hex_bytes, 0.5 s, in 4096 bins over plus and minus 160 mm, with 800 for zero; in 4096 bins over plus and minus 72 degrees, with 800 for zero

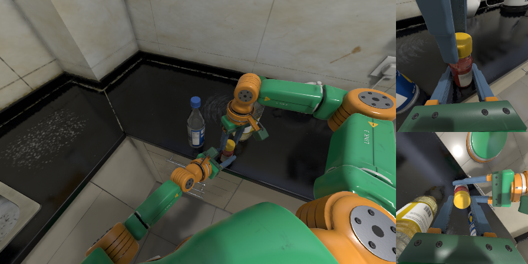R 106 448 289, -2 100 0, -91 -2 -41, 38. L 112 522 292, 68 43 59, 66 0 -75, 42. Camera 1355, 0 80 60, 100 0 0

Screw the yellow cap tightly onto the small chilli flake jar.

8017FF81F800800800A47800800800800800800990
